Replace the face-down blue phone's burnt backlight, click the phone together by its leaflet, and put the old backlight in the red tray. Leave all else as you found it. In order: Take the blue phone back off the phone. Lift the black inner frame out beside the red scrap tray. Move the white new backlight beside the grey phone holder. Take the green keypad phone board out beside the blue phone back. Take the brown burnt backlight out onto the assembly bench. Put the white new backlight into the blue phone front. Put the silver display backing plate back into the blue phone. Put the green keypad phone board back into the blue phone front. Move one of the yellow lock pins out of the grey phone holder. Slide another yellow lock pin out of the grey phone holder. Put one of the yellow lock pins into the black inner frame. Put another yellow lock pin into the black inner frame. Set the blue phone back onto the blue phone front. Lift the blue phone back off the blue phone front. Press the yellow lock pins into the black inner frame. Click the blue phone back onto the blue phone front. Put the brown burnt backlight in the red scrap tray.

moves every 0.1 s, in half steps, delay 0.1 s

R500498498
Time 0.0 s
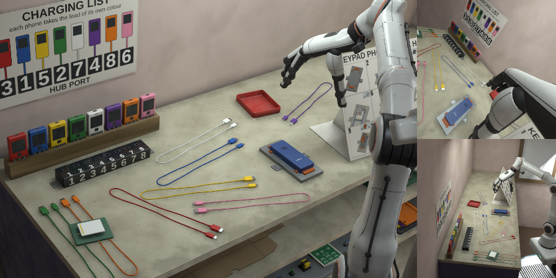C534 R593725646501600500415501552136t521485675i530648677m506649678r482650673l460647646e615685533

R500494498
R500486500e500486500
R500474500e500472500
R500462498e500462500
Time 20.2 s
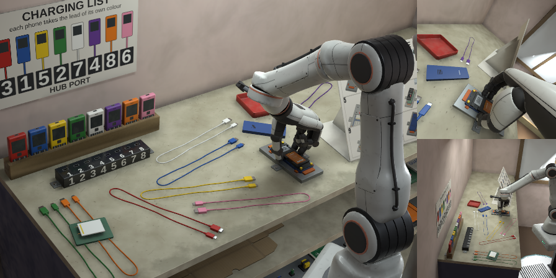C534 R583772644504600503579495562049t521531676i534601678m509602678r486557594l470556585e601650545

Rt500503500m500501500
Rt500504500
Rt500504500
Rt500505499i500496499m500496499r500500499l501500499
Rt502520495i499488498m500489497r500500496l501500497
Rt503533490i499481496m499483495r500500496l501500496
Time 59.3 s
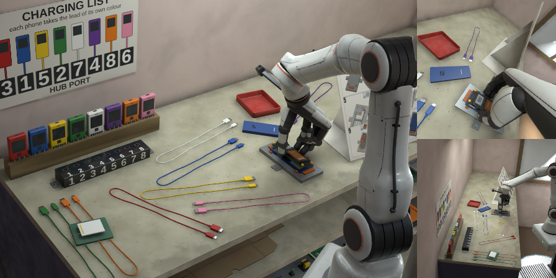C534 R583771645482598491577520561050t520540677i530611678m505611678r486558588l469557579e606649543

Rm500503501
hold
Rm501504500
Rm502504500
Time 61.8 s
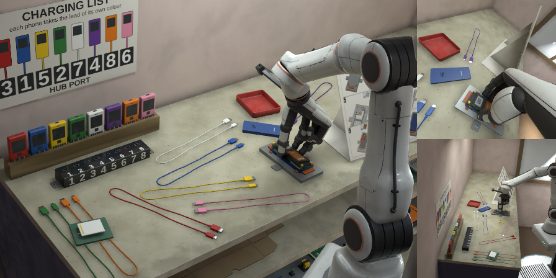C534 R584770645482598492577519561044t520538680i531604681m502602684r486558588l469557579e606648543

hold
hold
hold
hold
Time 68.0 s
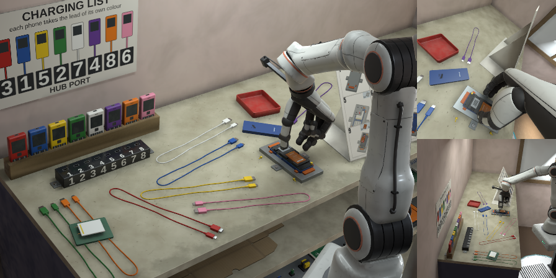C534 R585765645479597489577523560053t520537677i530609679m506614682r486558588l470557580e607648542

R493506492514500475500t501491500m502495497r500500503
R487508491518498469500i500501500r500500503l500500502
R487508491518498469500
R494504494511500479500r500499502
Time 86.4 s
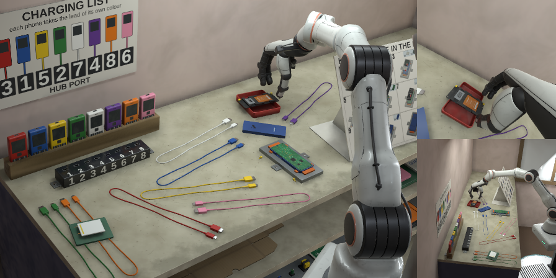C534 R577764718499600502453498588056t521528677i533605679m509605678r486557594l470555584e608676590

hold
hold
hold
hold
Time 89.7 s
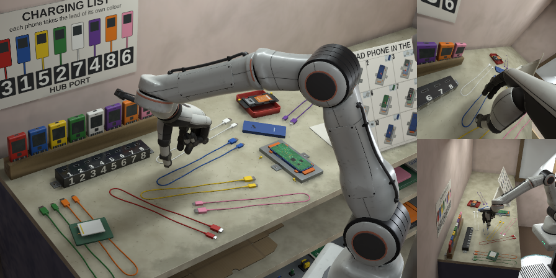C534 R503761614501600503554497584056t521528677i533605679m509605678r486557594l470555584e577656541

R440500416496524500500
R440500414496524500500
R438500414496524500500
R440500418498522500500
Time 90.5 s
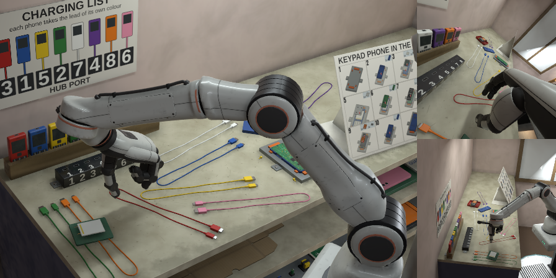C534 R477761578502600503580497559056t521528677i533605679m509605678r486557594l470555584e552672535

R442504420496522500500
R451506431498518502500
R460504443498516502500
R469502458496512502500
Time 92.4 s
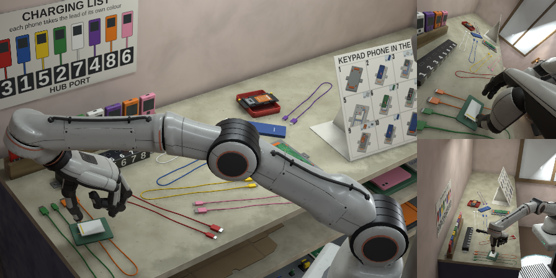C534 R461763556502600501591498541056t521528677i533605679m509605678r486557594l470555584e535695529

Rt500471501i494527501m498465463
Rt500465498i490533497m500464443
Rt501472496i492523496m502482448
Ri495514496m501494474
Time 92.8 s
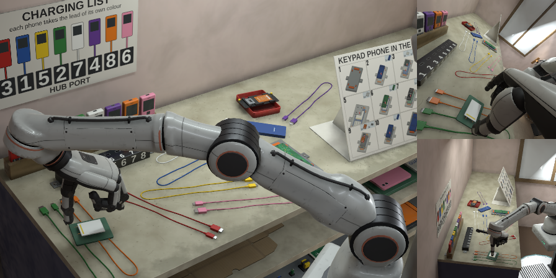C534 R461763556502600501591498541081t521499678i527635680m507567637r486557594l470555584e535695529

Rt500494499m500498491
Rm500500495
hold
hold
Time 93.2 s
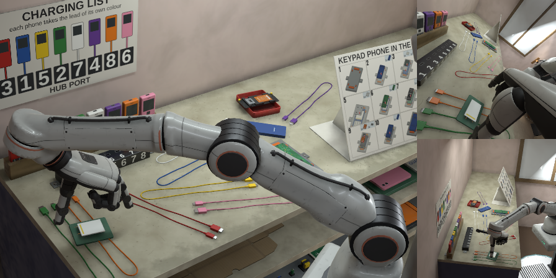C534 R461763556502600501591498541100t521484675i522649676m508561608r486557594l470555584e535695529

Rt500508501i499489502
Rt500513501i499484502
Rt500515501i500483501
Rt500513500i500487500
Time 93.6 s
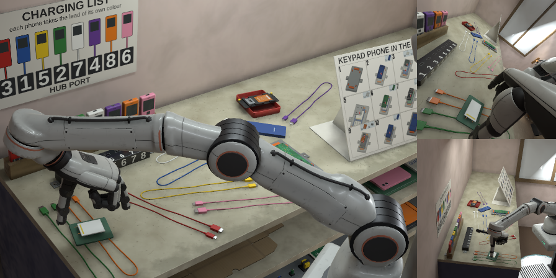C534 R461763556502600501591498541086t521492676i521638678m509562605r486557594l470555584e535695529

Rt500513500i500488500
Rt500514500i500487500
Rt500513500i500487500
Rt500511500i500488500
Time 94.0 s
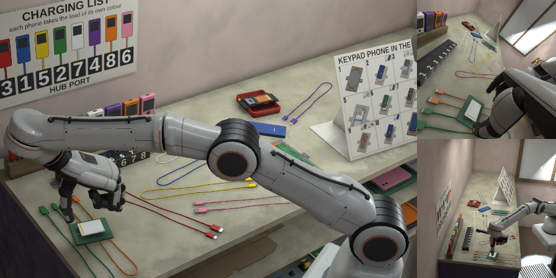C534 R461763556502600501591498541060t521510676i521620678m509562605r486557594l470555584e535695529

Rt500510500i500488500
Rt500510500i500490500
Rt500509500i500495500
Rt500499500i500499500
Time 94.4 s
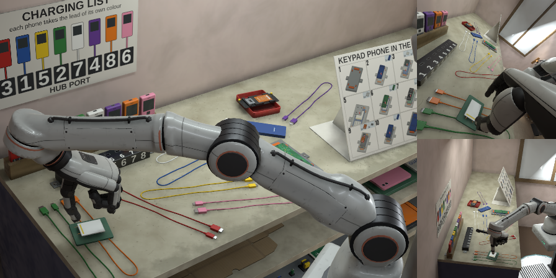C534 R461763556502600501591498541038t521524677i521604678m509562605r486557594l470555584e535695529

Rt501507499i501489499m500500498r500501498l500501499
Rt500502500i500498500m500500501r500501500l500501500
Rt500504500m500500501l500500501
Rt500509499i500493499m500500499r500500499l500500499
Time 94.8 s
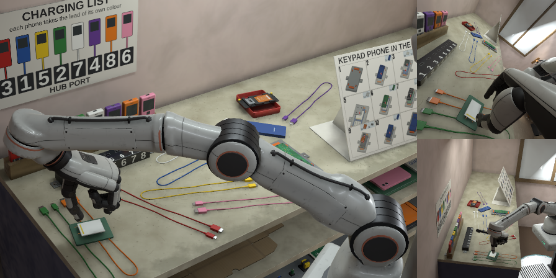C534 R461763556502600501591498541028t522531676i522597678m509561604r486557593l470556584e535695529

Rt500501500i499501500m500501500r500499500l500499500
hold
hold
Rm500500501
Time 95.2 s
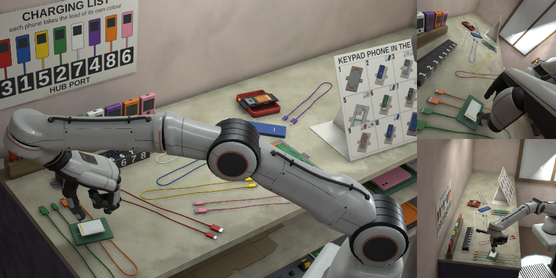C534 R461763556502600501591498541027t521533676i521599678m509562605r486557594l469555584e535695529

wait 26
R502500502
R502510502
R502518500
R504518500
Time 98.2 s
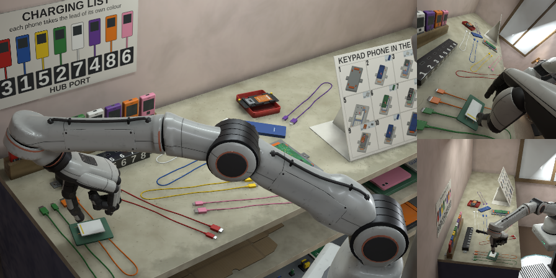C534 R461764556502600501591498541029t521531676i521601678m509562606r486557594l469555584e535695529

R504514500
hold
hold
hold
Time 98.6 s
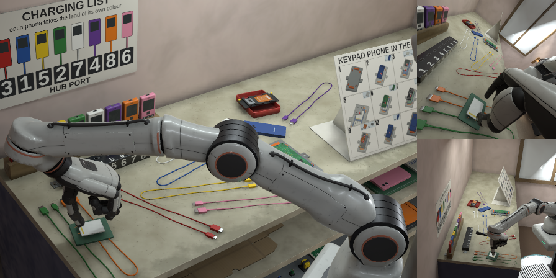C534 R461767556502600501591498541029t521531676i521601678m509562606r486557594l469555584e534695529

hold
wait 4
R494508504
R487516509
R489526509
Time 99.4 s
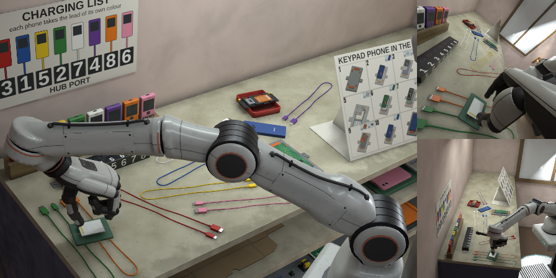C534 R460768556502600501591498541029t521531676i521601678m509562606r486557594l469555584e534697529

R492528507
R498522502
R500514502500498502500
hold
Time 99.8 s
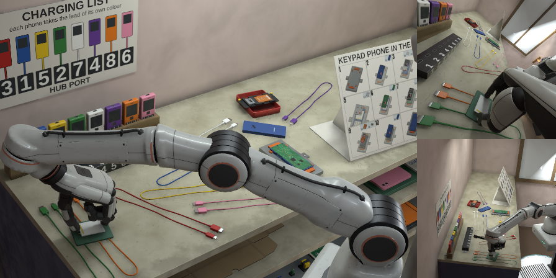C534 R458774557502600501591497541029t521531676i521601678m509562606r486557594l469555584e531702530

Rt500501500i500499500
R502502500t501504500i501496500m500500499l501501500
Rt501507499i501493499m500500496r500501497l501501498
Rm500499495r500500496l501501497
R502500500m500500495r500500496l500500496
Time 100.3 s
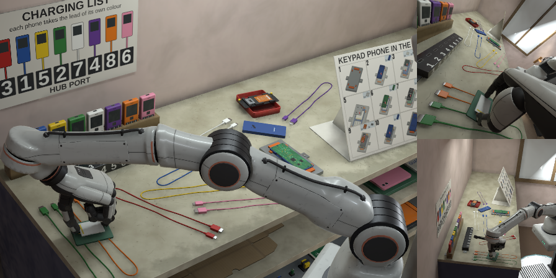C534 R458774557502600501591498542029t521532676i521602678m509562604r486557593l470556584e532702530

R502496500r500501497l500501497
Rm500500498
Rr499501498
Rt500504500i500496500
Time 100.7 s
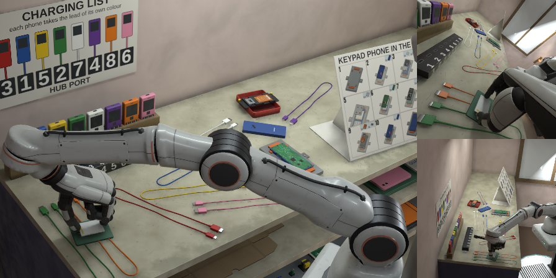C534 R458773557502600501591498542025t522534676i522599678m509562599r486558589l470557580e532702530

hold
Rt500505500i500496500
Rt500507499i500494499m500501499r500501498l500500499
Rt501508499i501492499m500501498l500500498
Rt501509498i501492498m500501497r500501498
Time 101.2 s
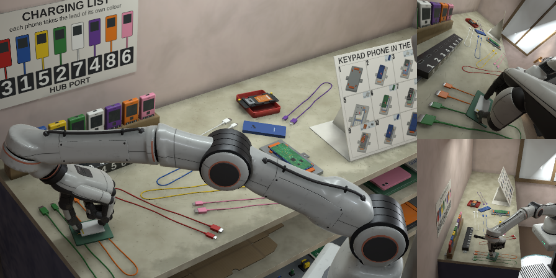C534 R458773557502600501591498542020t521538676i522596678m509562598r486558587l469557579e532702530

Rt501508498i501491498r500501498l501500498
Rt500507499i501490498m500500498r500501498l501501498
R504500500i501489498m500500498r500501498
R504488500t501509498i502488497m500500497r500501498l500501498
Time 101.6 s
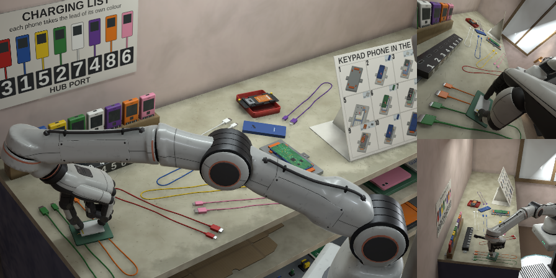C534 R458773557501600501591498542016t522541676i522595678m509563595r486559584l469558576e532701530

R506476504
R523468518500494500500t501512497i501487497m500501498r499501498l500500498
R543468533500490500500
R557472546500486500500t501513496i501487496m500501498r500501498l500501498
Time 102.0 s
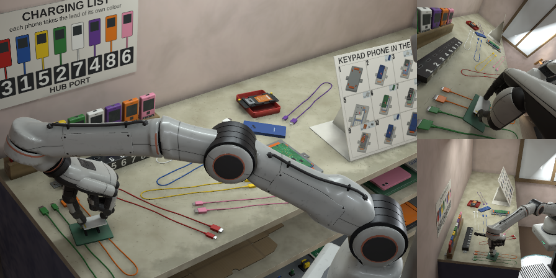C534 R461768560502600501590498544017t522540676i522593678m509563591r486560582l469558574e534697530

R568482553500482500500
R576488559500480500500
R581490566500478500500
R581492568502478500500
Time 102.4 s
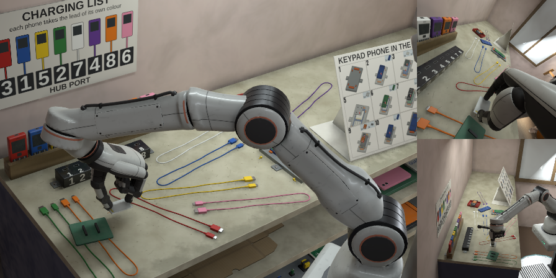C534 R475765572501600501582499557018t521539676i522593677m509564590r486561580l469559572e547677533

R583496568502478498500
R583496568502478498500
R581496566502478498500m500500499r499501499
R581496566502478498500
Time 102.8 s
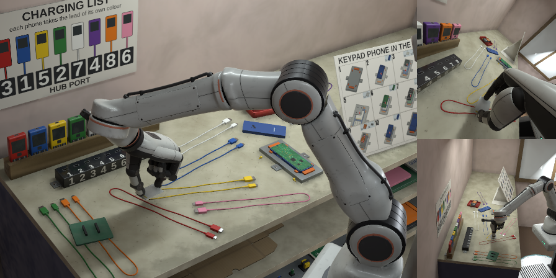C534 R492765587500600500571499570018t521539676i522593677m509564590r486561580l469559572e563663535

R581498568502478498500
R581498568502478500500
R583496568502478500500
R583496568504478500500
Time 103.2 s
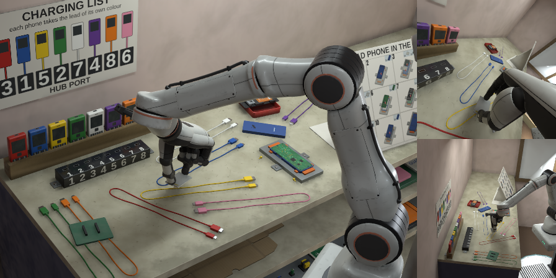C534 R510765602500600500558500581018t521539676i522593677m509564589r485562580l468559572e578655537

R581496568504478500500
R579496566502478498500
R581496568504478498500
R581504568504478500500
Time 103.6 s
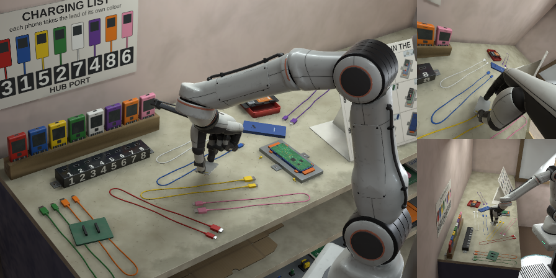C534 R527765616500600500543500590018t521539676i522593677m509564589r485562580l468559572e592650536

R581512566504478500500
R575516565504480500500
R573518563504480500500
R558526548504484500500
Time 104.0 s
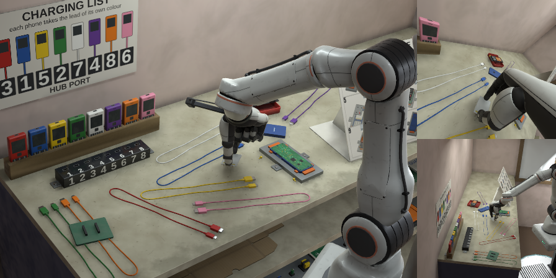C534 R544768631500600500527500596018t521539676i522593677m509564589r485562580l468559572e601648536

R538534531504490500500
R521534516
R509526507
R500514502502500498500
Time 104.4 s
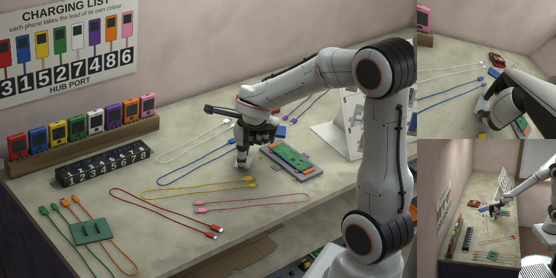C534 R551775637499600501521499598018t521539676i522593677m509564589r485562580l468559572e601648538

hold
hold
R502506502
R502508502
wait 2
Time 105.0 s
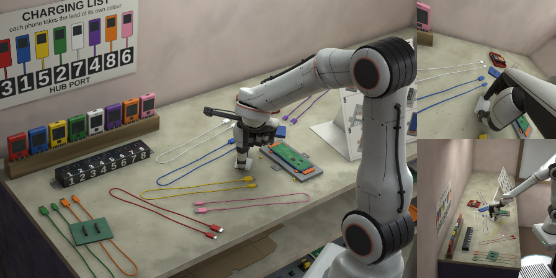C534 R551776637500600501520499598018t521539676i521593677m509564589r485562580l468559572e601648539

hold
Rt502512497i502489497m500500501r500499500l501499501
Rt501504499i501497499m500500503r500499502l500500503
Rt500495501i500506501m500499508r500498507l502496507
Rt500492501i499509501m500498509r500498508l501497510
Rt500491501i499511501l501498508
Rt500490501i499509501r500500503l501500505
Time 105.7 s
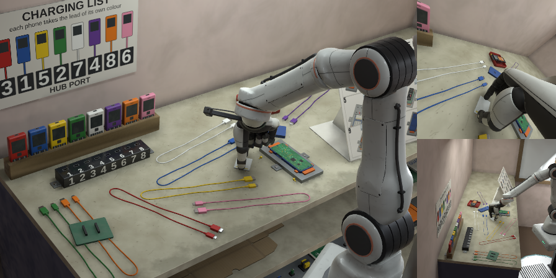C534 R551776637500600501520499598020t521538676i522596677m509562597r485559587l469556580e601648539

Rt500491501i499507501m499500503r500500503l501500502
Ri500506501r500500503
Rt501493501m500500503
Rm500500503r500499502
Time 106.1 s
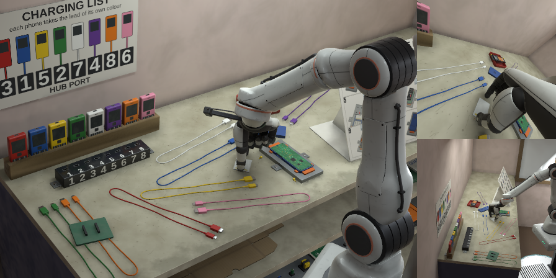C534 R551776637500600502520498598030t521531676i521603678m509562601r486559592l470556584e601648539

Rt501497501i500502501m500500504
Rt500506499i500494499m500500501r500499500l500500499
Rt501513498i501487498m500500496r500500496l501500496
R500500498t501517497i502484497
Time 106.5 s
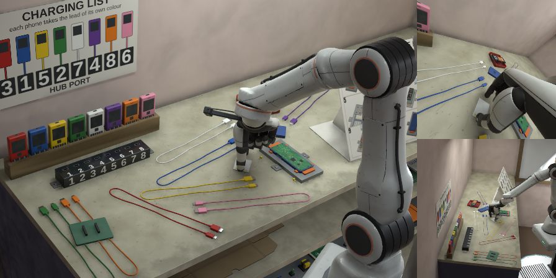C534 R551776637500600502520499598029t521531676i522601678m509561604r486558592l469556584e601648539

R502484500t501513498i501490498m500500495r500500496l501501496
R500460502t500504500i500498500m500500496r500501496l501501496
R500442502t500495501i499505501m500500496r500501496
R500442500i499506501m500501497r500501497l500501497
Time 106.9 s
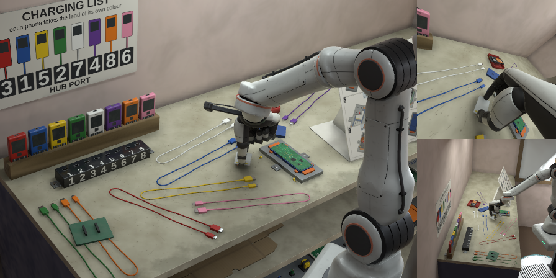C534 R551771637500600502520498598017t522539675i523594677m509562597r486558586l470557578e602648537

R500452500t499492501i499507501m500501502r500500501l500500501
R500468500i499504501m500501506r500500506l500500505
R500486500m500500504
R500496500i500501500m500500503r500501505l500500504
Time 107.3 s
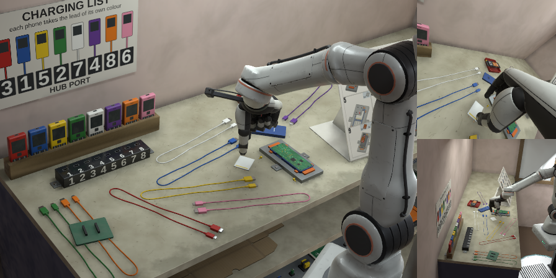C534 R551762637500600502521498598029t521532676i521602678m509562600r486558589l470557581e606647533

Rm500500503r500500503
Rr500499502l500499502
Rm500500503
Rm500500503r500499501l501499501
R500500500
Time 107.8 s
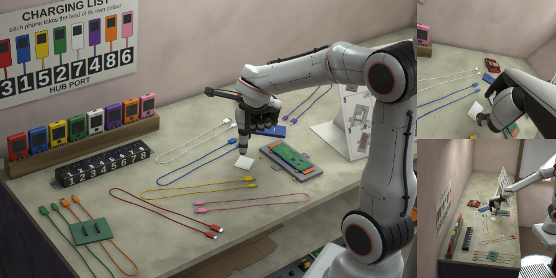C534 R551762637501600502521498598030t521531677i522602678m509562603r486558593l469556584e606647533

hold
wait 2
Rt500498500i499502500
R500500498t500489502i499513502
Rt500473502i499527502
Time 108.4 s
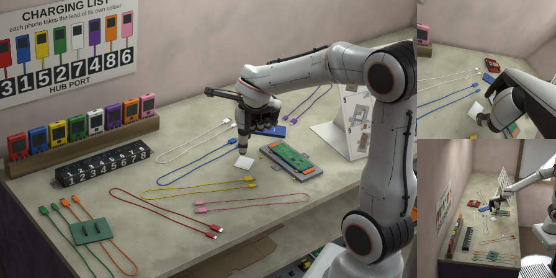C534 R551762637501600502521498598031t521531677i521603678m509562605r486557594l470555584e606647533

Rt500464500i500538498
Rt501471498i501527497
Rt500480496i501516496
Ri501506498
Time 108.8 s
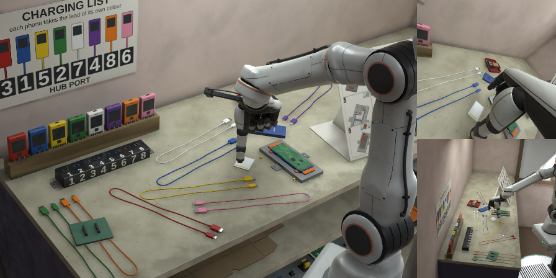C534 R551762637501600502521498598087t521494678i521643678m509562605r486557594l470555584e606647533

hold
hold
hold
Rt500505502i499501500
Rt500513502i499495500
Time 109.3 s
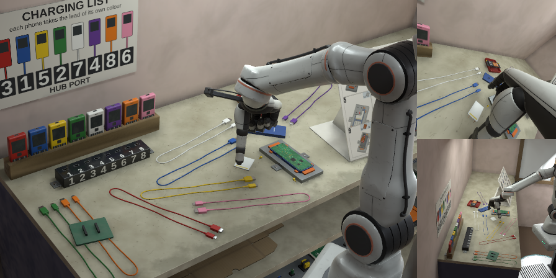C534 R551762637501600502521498598097t521485675i522643678m509562605r486557594l470555584e606647533

Rt501517501i500489500
Rt500511500i500488500
Rt500509500i500489500
Rt500511500i500488500
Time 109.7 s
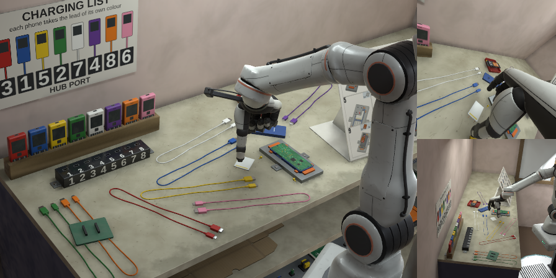C534 R551762637501600502521498598074t521502677i521631678m509562605r486557594l470555584e606647533

Rt500512500i500488500
Rt500510500i500489500
Rt500509499i500488492
Rt500509495i500489487
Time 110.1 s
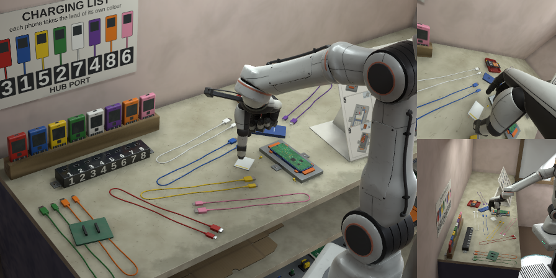C534 R551762637500600502521498598052t521515677i521615678m509562605r486557594l470555584e606647533

Rt500509489i500495491
Rt501507496i500498500
Rt500492505i500501500
Rt500494506i500499497
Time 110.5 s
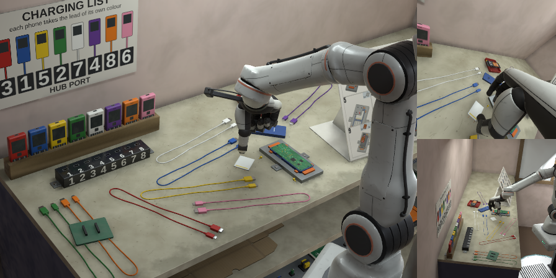C534 R551762637500600502521498598037t522526671i521606669m509562605r486557594l470555584e606647533

Rt500501497i500500497
Rt500511491i500498500
Rt500517493i501489498m500500497r500500497l500500498
Rt499500495i500501500m499500500r499500500l500500501
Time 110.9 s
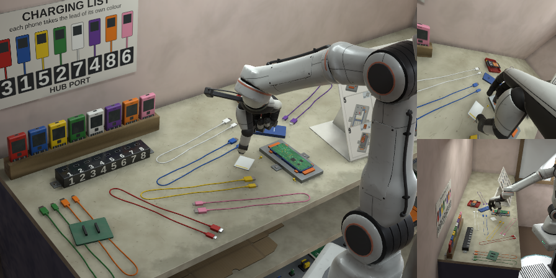C534 R551762637500600502521498598034t522528668i521605666m509562605r486557594l470555584e606647533

Rt500500501i501499499m500500499r500500499l500500499
Rt500505500i501494498m500500496r500501497l500501497
Rt500498497i500503500m500500501r500500501l500500501
hold
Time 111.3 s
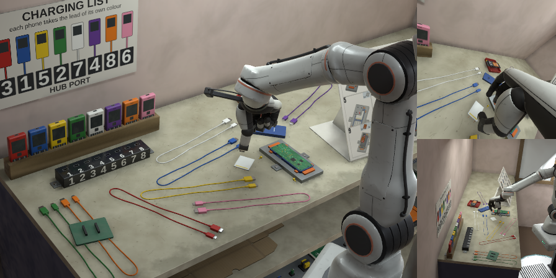C534 R551762637501600502521498598025t522534667i523598664m509562602r486558591l469556582e606647533

Rl501500502
hold
hold
R508498501500506500500
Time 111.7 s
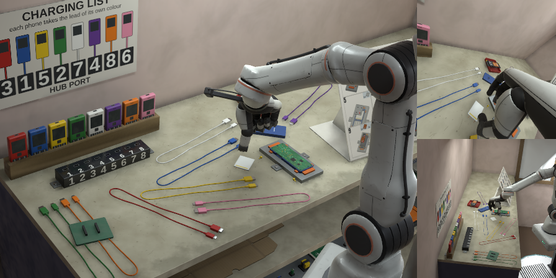C534 R551762637500600502521498598036t522527664i522606665m509562605r486557594l470556584e606647533

R520498505500512500500
R529498506500516500500
R531500506500518500500
R532500506500520500500
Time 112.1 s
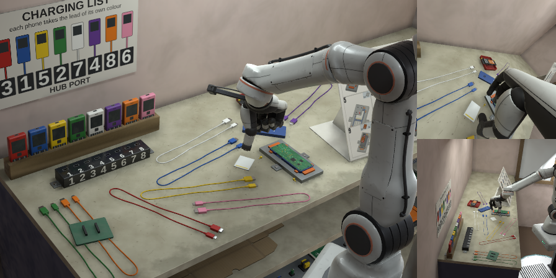C534 R555762638500600501530498595036t522527664i522606665m509562605r486557594l470556584e606647533

R532500506500520500500
R534498506500520498500
R532498506500520498500
R532500506500520498500
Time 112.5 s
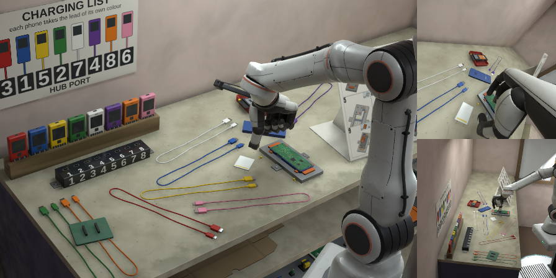C534 R562762639500600501544499590036t522527664i522606665m509562605r486557594l470556584e606647534

R532500506500520498500
R534500506500520498500
R532500506500520500500
R531500506500520500500
